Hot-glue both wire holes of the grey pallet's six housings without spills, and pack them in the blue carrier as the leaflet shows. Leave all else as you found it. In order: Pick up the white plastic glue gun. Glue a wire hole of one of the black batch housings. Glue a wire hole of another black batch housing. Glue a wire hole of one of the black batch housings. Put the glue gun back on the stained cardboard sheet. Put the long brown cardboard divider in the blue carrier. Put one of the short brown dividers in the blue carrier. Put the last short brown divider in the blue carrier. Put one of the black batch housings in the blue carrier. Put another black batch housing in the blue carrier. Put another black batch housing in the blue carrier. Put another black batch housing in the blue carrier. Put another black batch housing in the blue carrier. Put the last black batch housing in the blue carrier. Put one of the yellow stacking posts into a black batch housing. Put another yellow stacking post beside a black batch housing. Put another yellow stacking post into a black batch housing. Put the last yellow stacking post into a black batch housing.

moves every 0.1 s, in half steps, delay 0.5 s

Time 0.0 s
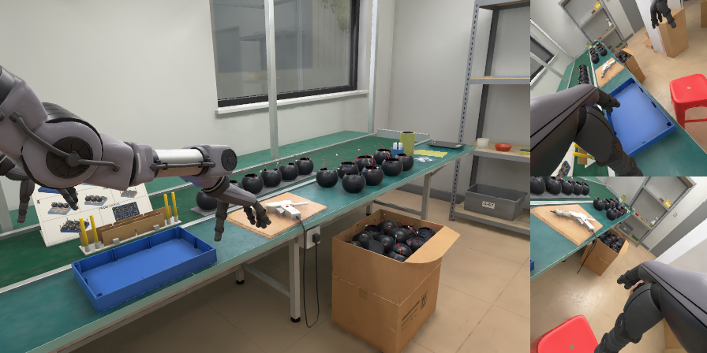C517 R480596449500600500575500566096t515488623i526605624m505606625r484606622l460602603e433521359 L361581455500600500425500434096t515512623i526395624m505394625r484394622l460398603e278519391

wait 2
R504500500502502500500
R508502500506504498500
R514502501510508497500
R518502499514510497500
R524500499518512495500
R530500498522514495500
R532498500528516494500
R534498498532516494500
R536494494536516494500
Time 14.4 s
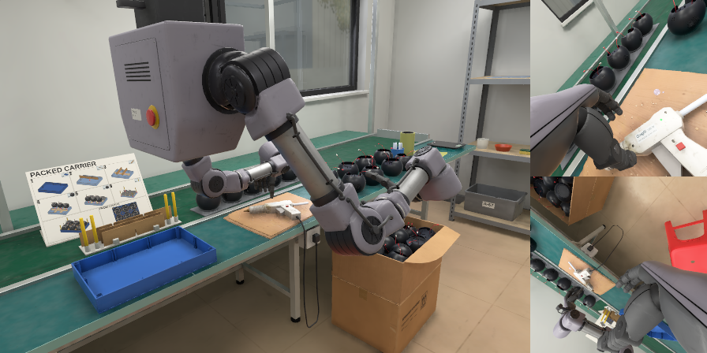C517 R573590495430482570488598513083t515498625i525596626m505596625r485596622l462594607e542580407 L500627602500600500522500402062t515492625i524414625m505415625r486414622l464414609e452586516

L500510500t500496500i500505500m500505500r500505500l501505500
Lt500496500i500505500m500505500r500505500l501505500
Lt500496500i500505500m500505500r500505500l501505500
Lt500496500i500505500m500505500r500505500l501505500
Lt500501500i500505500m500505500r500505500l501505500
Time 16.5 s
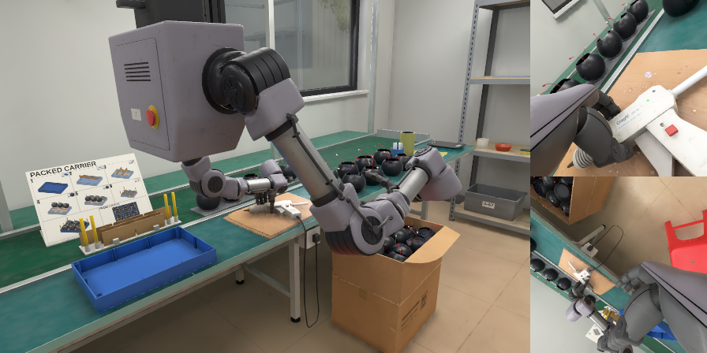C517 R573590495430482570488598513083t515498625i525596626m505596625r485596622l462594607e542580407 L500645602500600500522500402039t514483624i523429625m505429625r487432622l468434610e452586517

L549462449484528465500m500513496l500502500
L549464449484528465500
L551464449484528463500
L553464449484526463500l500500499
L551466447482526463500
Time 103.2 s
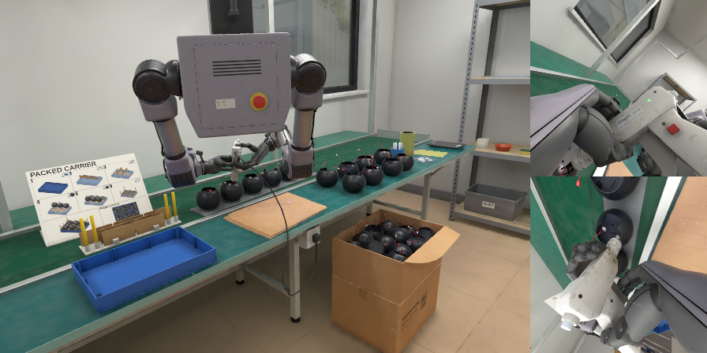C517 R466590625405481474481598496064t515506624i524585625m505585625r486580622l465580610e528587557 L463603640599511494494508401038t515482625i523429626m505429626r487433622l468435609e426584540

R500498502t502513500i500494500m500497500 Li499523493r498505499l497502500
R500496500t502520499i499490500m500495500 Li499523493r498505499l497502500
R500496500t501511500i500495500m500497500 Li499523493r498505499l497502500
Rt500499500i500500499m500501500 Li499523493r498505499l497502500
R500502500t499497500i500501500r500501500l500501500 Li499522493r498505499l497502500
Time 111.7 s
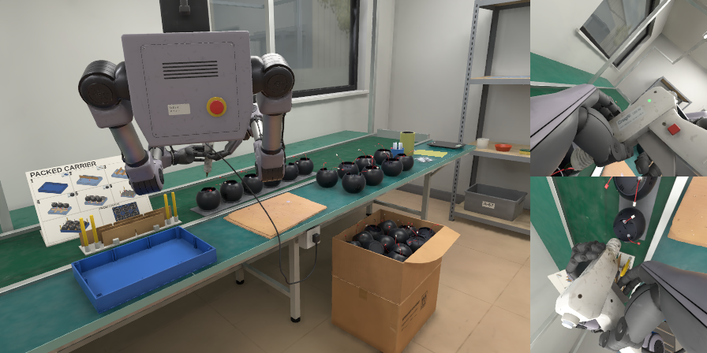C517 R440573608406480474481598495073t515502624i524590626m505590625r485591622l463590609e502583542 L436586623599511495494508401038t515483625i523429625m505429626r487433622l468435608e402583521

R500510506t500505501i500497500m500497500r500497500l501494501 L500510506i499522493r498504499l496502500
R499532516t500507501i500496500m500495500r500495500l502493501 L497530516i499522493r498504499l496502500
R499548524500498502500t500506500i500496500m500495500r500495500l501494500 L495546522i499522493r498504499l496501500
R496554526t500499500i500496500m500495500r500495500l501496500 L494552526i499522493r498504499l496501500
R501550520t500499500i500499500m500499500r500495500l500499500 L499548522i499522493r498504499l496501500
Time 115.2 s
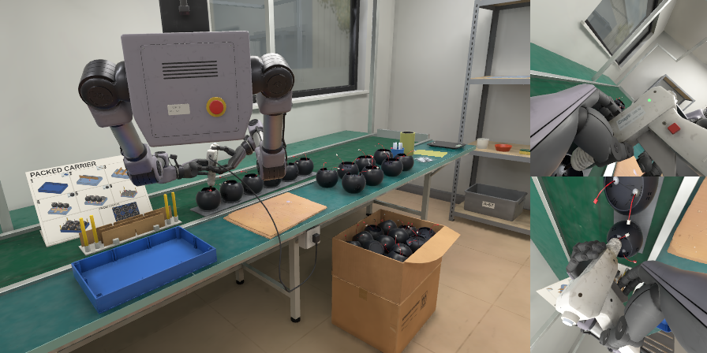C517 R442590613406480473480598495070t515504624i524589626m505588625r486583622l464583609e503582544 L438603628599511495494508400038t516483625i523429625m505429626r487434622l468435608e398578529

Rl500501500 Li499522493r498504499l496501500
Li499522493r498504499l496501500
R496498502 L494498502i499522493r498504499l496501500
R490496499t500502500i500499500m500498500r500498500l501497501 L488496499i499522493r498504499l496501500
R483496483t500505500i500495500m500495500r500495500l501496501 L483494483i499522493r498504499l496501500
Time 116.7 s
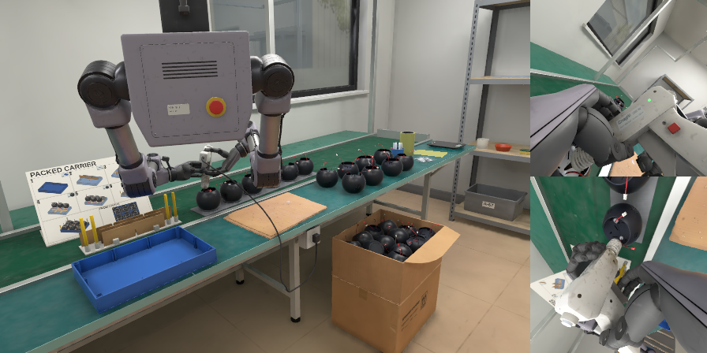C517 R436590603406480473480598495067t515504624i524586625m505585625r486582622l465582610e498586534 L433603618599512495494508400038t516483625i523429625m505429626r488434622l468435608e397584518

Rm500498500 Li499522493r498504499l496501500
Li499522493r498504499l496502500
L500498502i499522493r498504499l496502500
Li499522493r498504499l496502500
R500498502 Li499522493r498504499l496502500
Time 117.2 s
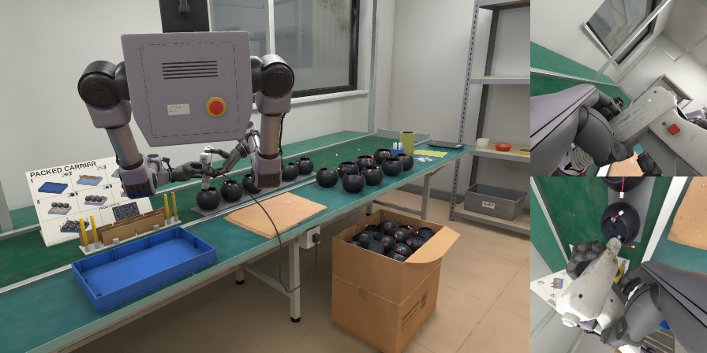C517 R437590602406480473480598495064t515507624i524586625m505585625r486580622l465580610e499587534 L433603617599511495494508401038t515483625i523429625m505429626r487434622l468435608e397585517

Li499522493r498504499l496502500
Li499522493r498504499l496501500
L498498500i499522493r498504499l496501500
Rt501513499i500493500m500496499 Li499522493r498504499l496501500
R500496500t501521498i499489500m500494499 Li499522493r498504499l496502500
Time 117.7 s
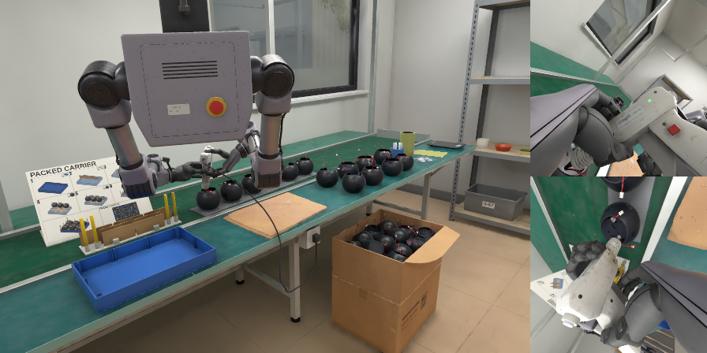C517 R437590602406480473480598495064t515507624i524585625m505585625r486580622l465580610e499587534 L433603617599511495494508401038t515483625i523429625m505429626r487433622l468435608e397585517

Rt501512500i500494500m500497500 Li499522493r498504499l496502500
Rt500499500i500501500m500501500 Li499522493r498504499l496502500
R500502500t500496500i500502500m500502500r500501500l500501500 Li499522493r498504499l496502500
Rt500497500i500502500 Li499522493r498504499l496502500
Rt500499500m500501500r500502500l500502500 Li499522493r498503499l496501500
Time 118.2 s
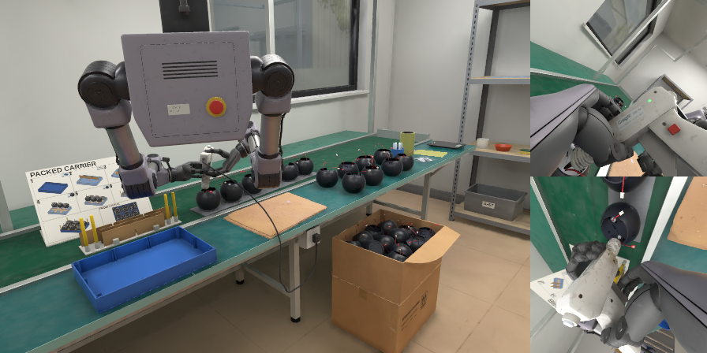C517 R437590602406480473480598495063t515507624i524585625m505585625r486580622l465580610e499586534 L433603617599511495494508401038t515483625i523429625m505429626r487433622l468434608e397585517

Rt500499500i500501500m500501500r500502500 Li499522493r498503499l496501500
Rt500496500i500504500m500504500r500504500l500502500 Li499522493r498503499l496501500
Li499522493r498503499l496501500
Rt500498500r500504500l499504500 Li499522493r498503499l496501500
Rt500505500i500496500m500496500r500496500l500498500 Li499522493r498503499l496501500
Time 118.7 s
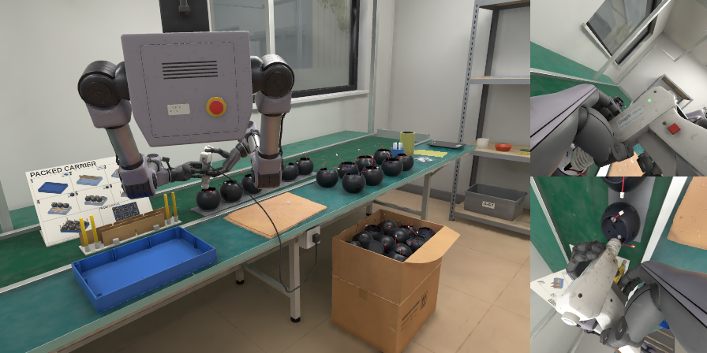C517 R437590602406480473480598495067t515506624i524587625m505587625r486581622l465581610e499587534 L433603617599511495494508401038t516483625i523429625m505429626r487434622l468435608e397585517

R500502500t500506500i499495500m500495500 Li499522493r498503499l496501500
Rt500506500i500495500m500495500 Li499522493r498503499l496502500
R500502502t500501500i500495500m500495500r500495500l501497499 Li499522493r498503500l496502500
Rt500503500i500499500m500499500r500501500l500500499 Li499522493r498503500l496502500
Rt500508500i500498500r500501500l500501500 Li499522493r498503499l496501500
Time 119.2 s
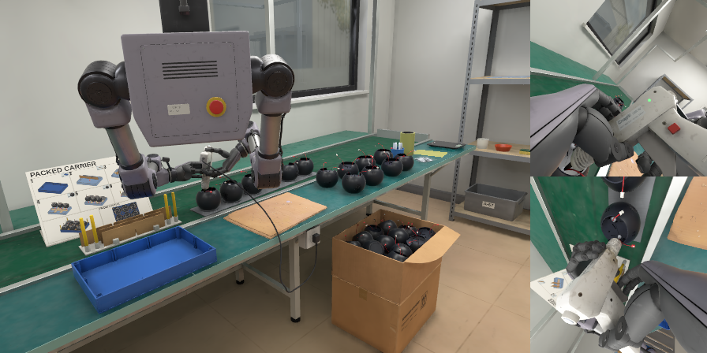C517 R437590602406480473480598495074t515502624i525591625m505591625r486585622l464585610e499587534 L433603617599511495494508400038t516483625i523429625m505429626r487433621l468435608e397585517

R500500500t501511500i500498500 Li499523493r498504499l496501500
Ri500496500m500498500 Li499522493r498504499l496501500
Ri500495500m500497500r500499500l500499500 Li499522493r498503499l496502500
Li499522493r498503499l496502500
Li499522493r498503499l496502500
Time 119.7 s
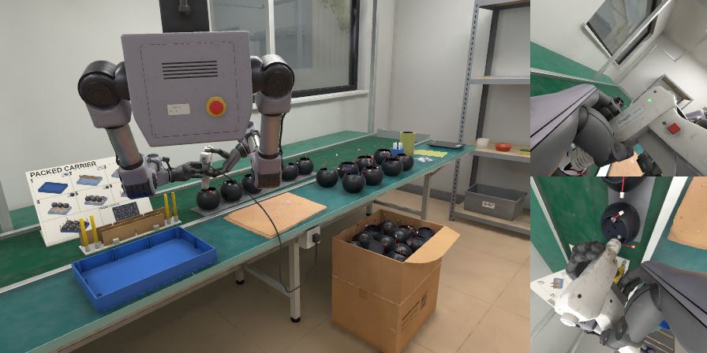C517 R437590602406480473480598495066t515505624i524586625m505585625r486579622l465580609e499587534 L433603617599511495494508400038t516482625i523429625m505429626r487433622l468435608e397585517

Li499522493r498503499l496502500
L502500502i499522493r498503499l496502500
R502500502 L504500502i499522493r498503499l496502500
Li499522493r498503499l496501500
Li499522493r498503500l496501500
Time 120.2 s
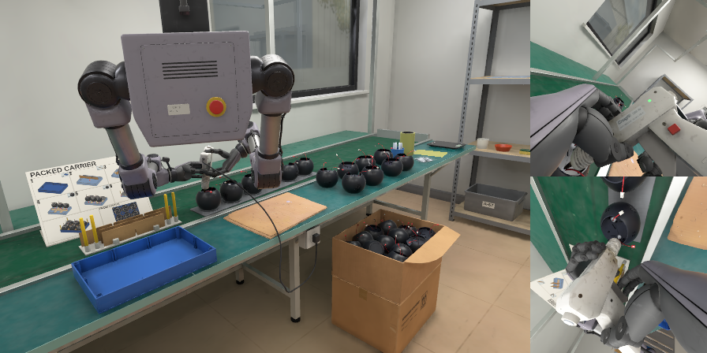C517 R437590602406480473480598495064t515507624i524586625m505586625r486580622l465581609e499587534 L433603617599511495494508401038t515482625i523429625m505429626r487433621l468435608e397585517

R500500500 Li499522493r498503500l496502500
Li499522493r498503499l496502500
L500498500i499522493r498504499l496502500
Li499522493r498504499l496502500
Li499522493r498503499l496502500
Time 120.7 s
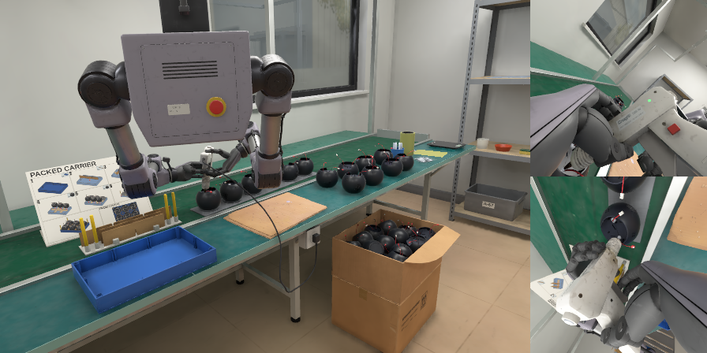C517 R437590602406480473480598495064t515507624i524586625m505586625r486580622l465581609e499586534 L434603617599511495494508401038t515482625i523429625m505429626r487433621l468435608e397584517

Li499522493r498503499l496502500
Li499522493r498503499l496501500
Li499522493r498503499l496501500
Li499522493r498503499l496502500
Rt501513500i500494500m500496499 Li499522493r498503499l496502500
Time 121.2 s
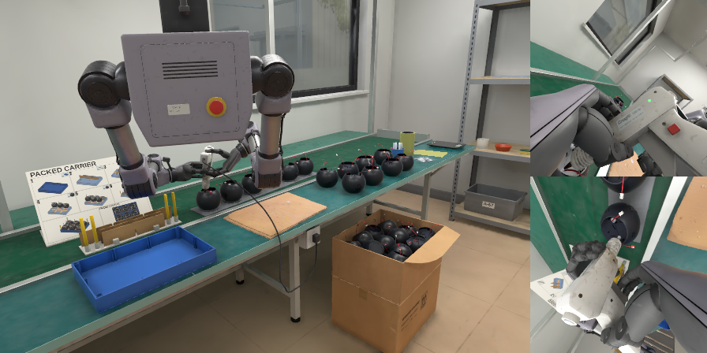C517 R437590602406480473480598495064t515507624i524586625m505586625r486580622l465581609e499587534 L434603617599511495494508401038t515483625i523429625m505429626r487433622l468435608e397584517

R500496500t502522498i499490500m500494499 Li499522493r498503500l496502500
Rt501514500i500493500m500496500 Li499522493r498503500l496502500
Rt500501500i500499500m500500501 Li499522493r498503499l496502500
R500502500t500496500i500502500m500502500r500501500 L500498500i499522493r498504499l496502500
Rt500496500i500502500m500502500l500501500 Li499522493r498504499l496502500
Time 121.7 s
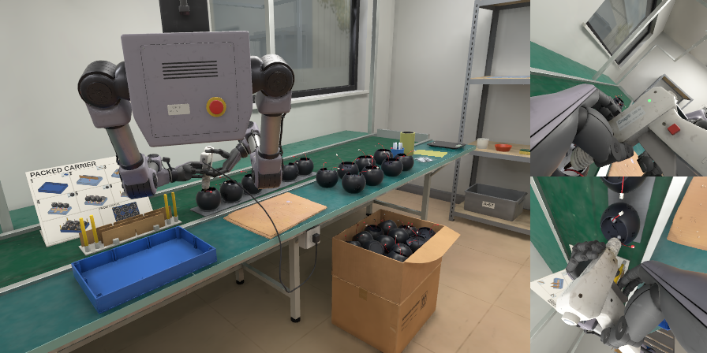C517 R437590602406480473480598495064t515507624i524586625m505586625r486580622l465581609e499587534 L433603617599511495494508401038t515482625i523429625m505429626r487433621l468434608e397584517

Ri500501500m500501500r500502500l500502500 Li499522493r498503499l496501500
Rt500499500i500501500m500501500r500502500 Li499522493r498503499l496501500
Rt500496500i500504500m500504500r500504500l499503500 Li499522493r498503499l496501500
Rt500497500 Li499522493r498503499l496502500
Ri500502500m500502500r500504500l499505500 Li499522493r498503499l496502500
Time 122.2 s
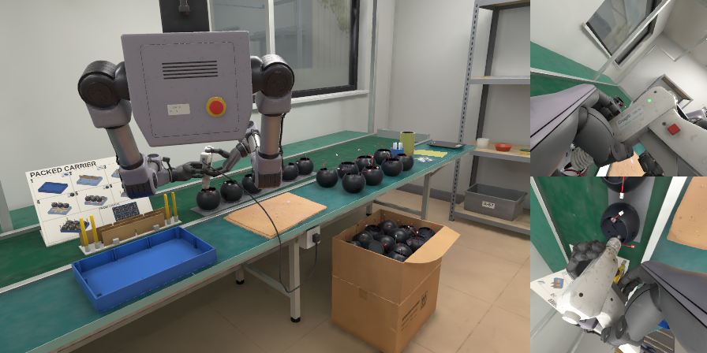C517 R437590602406480473480598495063t515508625i524586625m505586626r486580622l465581609e499587534 L433603617599511495494508401038t515483625i523429625m505429626r487433622l468435609e397584517

R498502500r499506500l499505499 Li499523493r498503500l496501500
Rt500501500 Li499523493r498503500l496501500
Rr500504500l500502499 Li499522493r498503499l496501500
Li499523493r498504499l496502500
Li499523493r498504499l496502500
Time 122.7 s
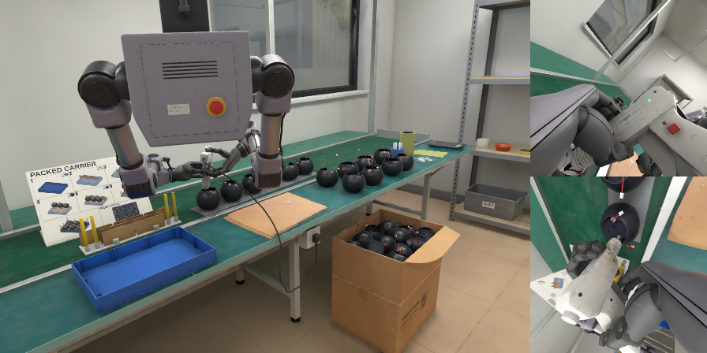C517 R437590602406480473480598495074t515502625i525591625m505590626r486584622l464584609e499587534 L434603617599511495494508401038t515482625i523429625m505429626r487433621l468435608e398585517

Li499523493r498503499l496501500
R498498506 L496498504i499523493r498503499l496501500
R495496512i500499500m500499500r500499500l500501500 L493496510i499523493r498503499l496501500
R501494524t500504500i500495500m500496500r500496500l501497500 L499494524i499523493r498503499l496501500
R512496537m500495500r500495500 L512496537i499523493r498503499l496501500
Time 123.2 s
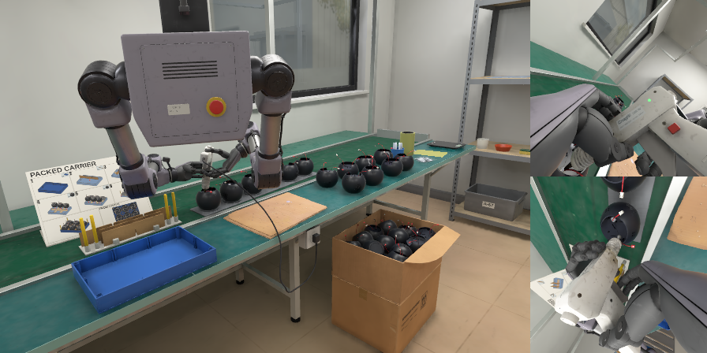C517 R437590602406480473480598495073t515503625i525591625m505591626r485591622l464587610e499587534 L434603617599511495494508400038t515482625i523429625m505429626r487433622l468435608e398585517

R519500545t500504500i500495500m500495500r500495500l501497499 L521496545i499523493r498503500l496502500
R521502545t500499500i500499500m500495500r500495500l501497499 L521498545i499523493r498503500l497502500
R516504529m500500499r500495500 L516502529i499523493r498503499l497502500
R513504509t500506500i500498500m500500499 L513504511i499523493r498504499l496501500
Rt500510500i500496500m500499500r500498500 L508504498i499523493r498504499l496501500
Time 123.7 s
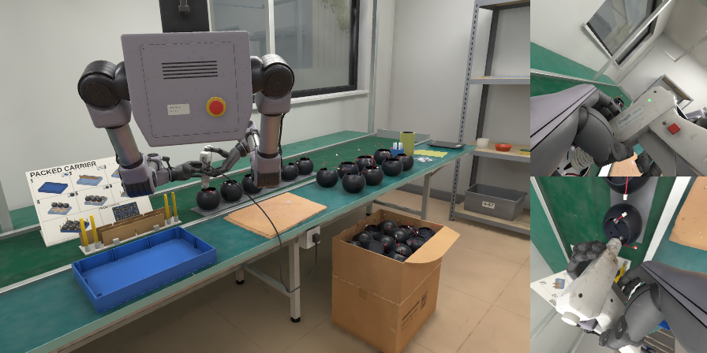C517 R436589604406479473480598495071t515504625i524589625m505589626r485590622l464586610e499585536 L433603619599511495494508400038t515483625i523429625m505429626r487433621l468435608e397583520

R504502498m500498500 Li499523493r498503499l497501500
Ri500495500m500496500r500498500l500499500 Li499523493r498503499l497502500
Li499523493r498503499l497502500
Li499523493r498503499l497501500
Rt501508500 Li499523493r498503499l497501500
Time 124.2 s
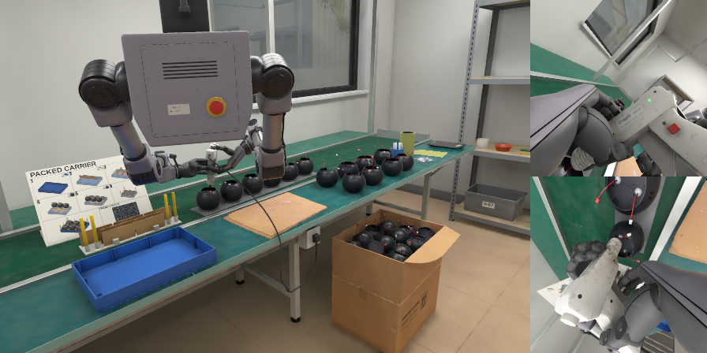C517 R441590613406480473480598495067t515504624i524586625m505586625r486582622l465581609e503582544 L437603628599511494494508401038t515482625i523429625m505429626r487433622l468435608e398577530

Rt501512500i500494500m500496500 Li499523493r498503499l497501500
R500496500t502521498i499489499m500494499 Li499523493r498503500l497502500
Rt501513500i500493500m500496500 Li499523493r498503500l497502500
Rt500501500i500499500m500501500 Li499523493r498503499l497502500
Rt500496500i500502500r500501500l500501500 Li499523493r498504499l497502500
